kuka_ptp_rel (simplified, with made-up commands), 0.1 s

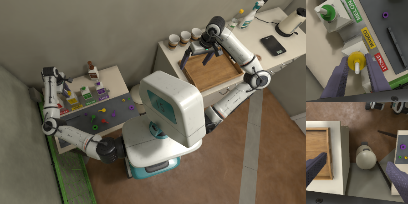R joints 156 49 -119 94 -48 111 -138, 360 -289 521, 0 0 -100, 0 100 0, 128. L joints 67 52 -55 63 70 -97 84, 542 462 166, 0 0 -100, -98 21 0, 36. Torso joints 401. Base. Camera -61 159 1231, 34 -22 -91, -29 -95 12

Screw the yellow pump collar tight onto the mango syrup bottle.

R: PTP_REL {A1 -0.04, A2 0.11, A3 -0.04, A4 0.24, A5 -0.06, A6 -0.15, A7 0.07}
L: PTP_REL {A1 1.09, A2 0.47, A3 -2.45, A4 -0.11, A5 1.55, A6 1.09, A7 -12.16}
L: GRIP(28.0)
SET_torso({t1 1.2})
